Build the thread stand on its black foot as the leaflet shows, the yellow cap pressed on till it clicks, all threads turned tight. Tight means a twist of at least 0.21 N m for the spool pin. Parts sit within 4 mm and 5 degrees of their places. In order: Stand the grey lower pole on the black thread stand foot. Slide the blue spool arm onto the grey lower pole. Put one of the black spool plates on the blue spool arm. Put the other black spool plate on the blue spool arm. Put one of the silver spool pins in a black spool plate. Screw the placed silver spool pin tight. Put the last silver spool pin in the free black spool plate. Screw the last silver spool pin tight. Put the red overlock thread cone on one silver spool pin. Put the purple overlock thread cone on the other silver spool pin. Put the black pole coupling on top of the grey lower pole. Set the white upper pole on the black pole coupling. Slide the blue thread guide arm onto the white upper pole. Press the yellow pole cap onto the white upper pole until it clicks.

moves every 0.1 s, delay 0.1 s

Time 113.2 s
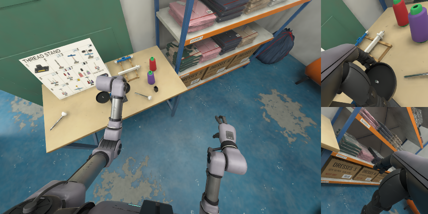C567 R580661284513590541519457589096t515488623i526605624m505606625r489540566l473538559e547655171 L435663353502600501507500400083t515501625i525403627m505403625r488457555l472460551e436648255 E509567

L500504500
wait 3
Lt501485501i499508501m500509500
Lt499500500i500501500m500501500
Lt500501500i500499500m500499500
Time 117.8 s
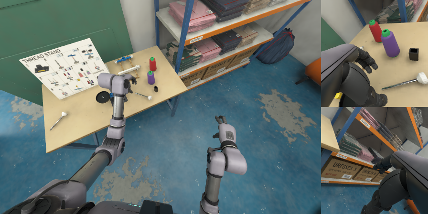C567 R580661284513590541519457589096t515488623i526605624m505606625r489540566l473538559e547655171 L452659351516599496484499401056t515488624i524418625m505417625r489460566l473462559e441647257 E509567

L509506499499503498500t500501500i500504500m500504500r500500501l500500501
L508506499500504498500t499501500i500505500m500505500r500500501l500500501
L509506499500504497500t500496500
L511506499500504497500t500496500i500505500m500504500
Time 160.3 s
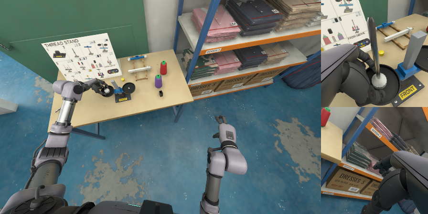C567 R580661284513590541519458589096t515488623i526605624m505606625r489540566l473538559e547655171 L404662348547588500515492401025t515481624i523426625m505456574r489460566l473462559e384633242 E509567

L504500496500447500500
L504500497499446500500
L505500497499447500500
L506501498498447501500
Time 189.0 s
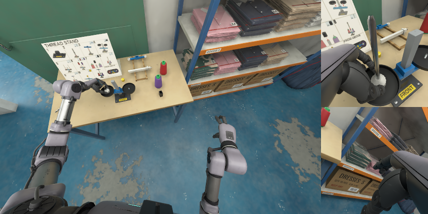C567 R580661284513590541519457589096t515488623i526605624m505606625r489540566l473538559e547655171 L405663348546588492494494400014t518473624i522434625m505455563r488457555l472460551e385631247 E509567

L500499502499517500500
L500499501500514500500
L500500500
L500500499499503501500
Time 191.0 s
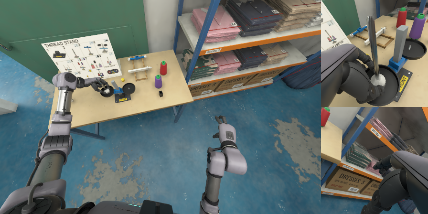C566 R580661284513590541519457589096t515488623i526605624m505606625r489540566l473538559e547655171 L405663348542589480468494406013t516473624i522434625m505455563r488457555l472460551e388628256 E509567

L500500495500496499500t501489497i499510497
L500500497500499500500t502500500i500499500
Lt502501500
Lt501501500
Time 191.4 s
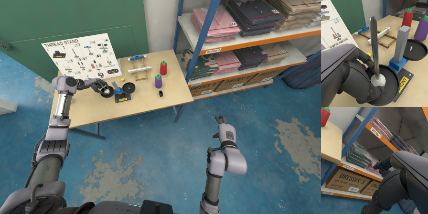C567 R580661284513590541519457589096t515488623i526605624m505606625r489540566l473538559e547655171 L405662347544588483474494404016t516474624i522432625m505455563r488457555l472460551e386629251 E509567

Li500501500
Lt500502500i500498500
Lt500507499i501494500m500501503r500501503l500501502
Lt499507500i501492500m500502507r500503506l501502505
Lt498503500i500496500m500502507r500503506l501502506
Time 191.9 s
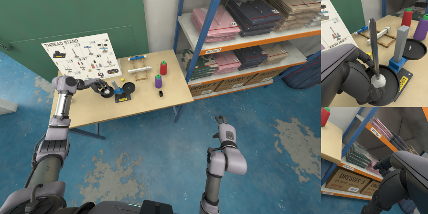C567 R580661284513590541519457589096t515488623i526605624m505606625r489540566l473538559e547655171 L405662347544588483474494404021t517478624i523429625m505455563r488457556l472460551e386629252 E509567

Li500500501m500500506r500502506l500501505
Li500503500m500499505r500500504l500500504
Lt500499500r500500503
Lm500500502
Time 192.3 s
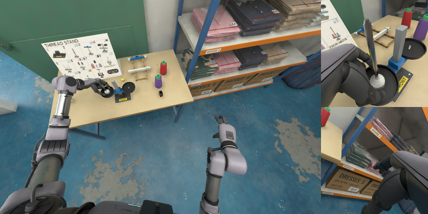C567 R580661284513590541519457589096t515488623i526605624m505606625r489540566l473538559e547655171 L405662347544588483474494404025t515481624i523426626m505457572r489460564l473462558e386629252 E509567

Lr500500501
L499499500t500501500i500498500
L496494502
L493488504500499500500
L490481505t500501500
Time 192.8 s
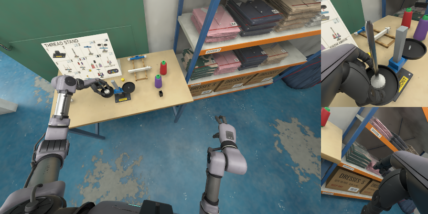C567 R580661284513590541519457589096t515488623i526605624m505606625r489540566l473538559e547655171 L405661347544588482474494404025t515481624i523426625m505456574r489460566l473462559e385628252 E509567

L488477505
L489479504
L493485503
L496492501
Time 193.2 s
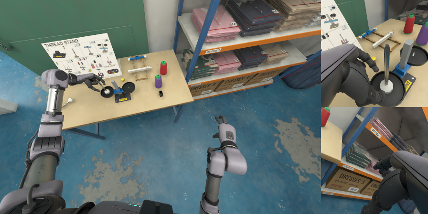C567 R580661284513590541519457589096t515488623i526605624m505606625r489540566l473538559e547655171 L400653349544588483474494404026t515482624i523425625m505456574r489460566l473462559e383624255 E509567

hold
L500500500
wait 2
Lt500503501i500495501m500500504
Lt500512502i501486502m500497522
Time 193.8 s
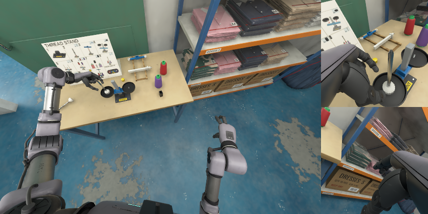C567 R580661284513590541519457589096t515488623i526605624m505606625r489540566l473538559e547655171 L399651349544588483474494404026t515482624i523425625m505457574r489460566l473462559e382622255 E509567

Lt500522500i502476500m500475542
Lt500525498i502477498m500451542
Lt500518497m500444525
Li501494498m500466507
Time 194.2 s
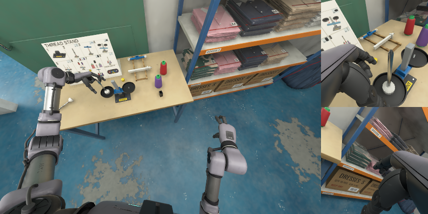C567 R580661284513590541519457589096t515488623i526605624m505606625r489540566l473538559e547655171 L399651349544588483474494404083t515508624i526398625m505421623r489460566l473462559e382622255 E509567

Lm500483500
hold
hold
hold
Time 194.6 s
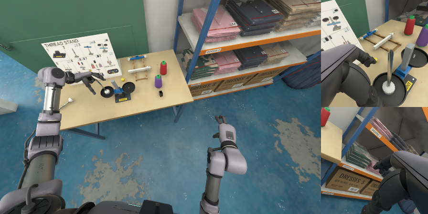C567 R580661284513590541519457589096t515488623i526605624m505606625r489540566l473538559e547655171 L399651349544588483474494404096t515512623i525399626m505394625r489460566l473462559e382622255 E509567

hold
L492502498500497500500t500498501i500498499m500502500
L484503496500493501500t500495501i500499499
L480504495500492502500t500497501m500500501
L480504496500493502500t500488503i501500500m500504501r500500499l500500499
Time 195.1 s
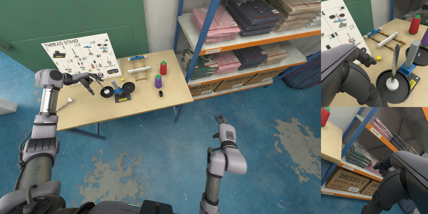C567 R580661284513590541519457589096t515488623i526605624m505606625r489540566l473538559e547655171 L395652348544589486481494402096t515510624i525401626m505395625r489460566l473462559e380622253 E509567

L481504496500493501500t500498501i500496499m500502500r500500501l500501500
L482504496500492501500t500498500i500499499m500504500r500500501
L480505495500492502500t500500499m500504500l500500501
L480505495500493502500i500502499
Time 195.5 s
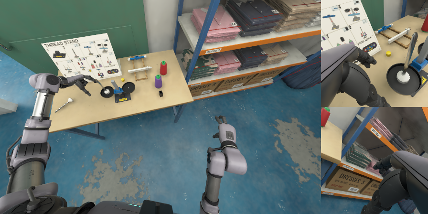C567 R580661284513590541519457589096t515488623i526605624m505606625r489540566l473538559e547655171 L386654347543590491492493401089t515504625i525401626m505399626r489460566l473463559e374619247 E509567

L481505496501492501500t500498499i500503499m500504499
L481504496501492501500t500497500i500504500m500504500
L481504496500493501500t500496500i500505500m500505500
L481504496500493502500t500495500i499505500m500505500
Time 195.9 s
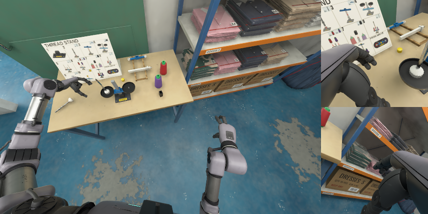C567 R580661284513590541519457589096t515488623i526605624m505606625r489540566l473538559e547655171 L378656345543590496504494400081t515501624i525405625m505404625r489460566l473462560e370615242 E509567

L482504496500492502500i500505500m500505500
L482505495500492501500t500496500i500505500m500505500
L481505495500493501500t500496500i500505500m500505500
L481504496500493502500t500496500i500505500m500505500
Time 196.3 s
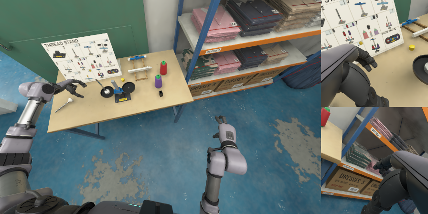C567 R580661284513590541519457589096t515488623i526605624m505606625r489540566l473538559e547655171 L369658343541591501516494401069t515496624i524412625m505411625r489460566l473462560e366612238 E509567

L480504496500492502500t500496500i500505500m500505500
L481505496500492502500t500496500i500505500m500505500
L481505496500493501500t500496500i500504500m500505500
L481504496500493501500t500496500i500504500m500505500
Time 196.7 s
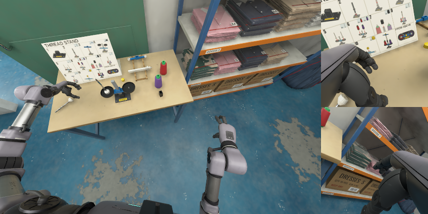C567 R580661284513590541519457589096t515488623i526605624m505606625r489540566l473538559e547655171 L361660342538592505527494404058t515491625i524418625m505417625r489460566l473462560e363608235 E509567

L481504496500492502500t500496500i500504500m500504500
L481504495500492502500t500496500i500504500m500505500
L482505495501492501500t500496500i500504500m500504500
L480505496500492502500t500496500i500504500m500504500
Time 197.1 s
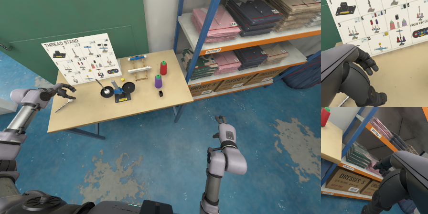C567 R580661284513590541519457589096t515488623i526605624m505606625r489540566l473538559e547655171 L352661340536593510538495408048t515486624i523423625m505423625r489460566l473462560e362606233 E509567

L477506495500491502500t500496500i500504500m500504500
L473506494500489502500t500496500i500505500m500504500
L465508492500486503500t500496500m500503500
L459510491500484503500t500495500
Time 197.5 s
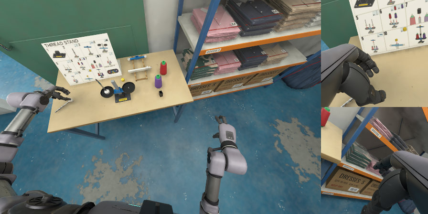C567 R580661284513590541519457589096t515488623i526605624m505606625r489540566l473538559e547655171 L341664337531594515552496415037t515481625i523429625m505428625r489460566l473462560e361604231 E509567

L457515491500483503500t500492499i500504499m500504499r500500498l500500499
L462517493501484504500t501486497i499507499m500507498r500500497l500500497
L478519496501490503500t499500500i500499500m500499500r500501500l500501500
L493520500500496501500t499505501r500500501l500500501
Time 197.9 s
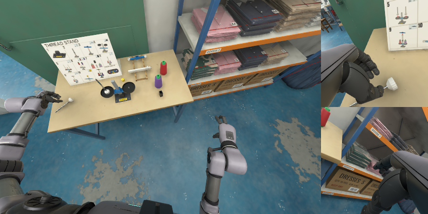C567 R580661284513590541519457589096t515488623i526605624m505606625r489540566l473538559e547655171 L323670334522595522571500429021t516470623i522435625m505434624r489460564l473462558e363609232 E509567

L500513502m500496501
L501506501
hold
hold
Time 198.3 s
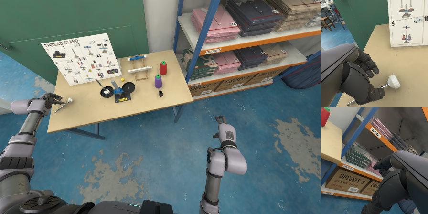C567 R580661284513590541519457589096t515488623i526605624m505606625r489540566l473538559e547655171 L323675334522595522572500430032t515477624i523430625m505430625r489460566l473462559e367615234 E509567

hold
hold
L501508502500499501500
L502517504t500498500i500501500m500502500
L504520504t501496500m500501500
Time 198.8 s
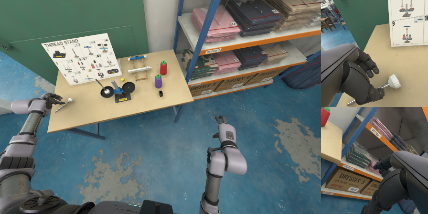C567 R580661284513590541519457589096t515488623i526605624m505606625r489540566l473538559e547655171 L323676335521595522572500431032t515477624i523430625m505430625r489460566l473462560e368616235 E509567

L503516503t501491498i500503499m500503499r500500498l500500498
L500513502499500501500t500498500i500502500m500502500r500500501l500500501
L500512501t500499500i500500501m500501500r500500501l500500501
L501508501t500495499i500502500m500503499r500500499l500500499
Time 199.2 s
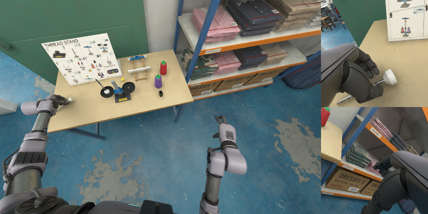C567 R580661284513590541519457589096t515488623i526605624m505606625r489540566l473538559e547655171 L323684336520595522572500431023t515471623i522432625m505432625r489460565l473462559e373622239 E509567

Lt500501500i500501500m500502500r500500501l500500499
Lt500499500i500502500m500501500r500500501
Lt500494499i500504500m500503500r500500498l500500498
Lt500500501i500502500m500502501r500500499l500500501
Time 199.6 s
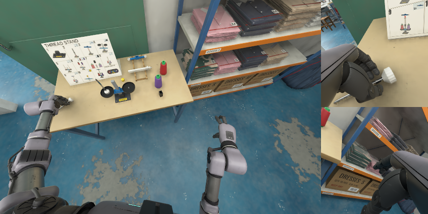C567 R580661284513590541519457589096t515488623i526605624m505606625r489540566l473538559e547655171 L324686336520596521572500431021t515470624i522433625m505434625r489460566l473462559e374623240 E509567

Lt500499501i500504500m500504501r500500501
Lt500499501i500504500m500504500
Lt500496500i500505500m500505500r500500501
Lt500496500i500505500m500505500
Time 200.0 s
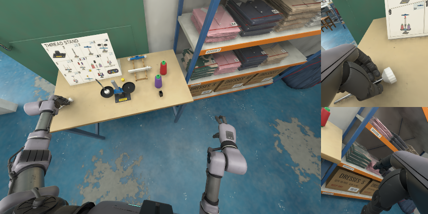C567 R580661284513590541519457589096t515488623i526605624m505606625r489540566l473538559e547655171 L324686336520596521572500431014t515468624i522438625m505439625r489460566l473462559e374623240 E509567

Lt500496500i500505500m500505500
Lt500496500i500505500m500505500
Lt500501500i500505500m500505500
Lt500494498i500502499m500502499r500500499
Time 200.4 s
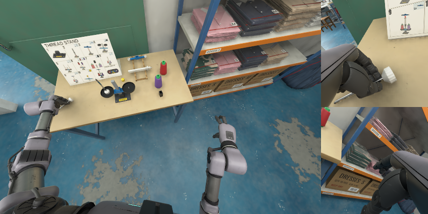C567 R580661284513590541519457589096t515488623i526605624m505606625r489540566l473538559e547655171 L324686336520596521572500431006t515464625i521443626m505444626r489460566l473462560e374623240 E509567

Lt501487495i500504498m500504497r500500497l500500498
Lt502480493i500506497m500506496
Li499508497r500500497l500500497
Lt502484494m500507496r500500497
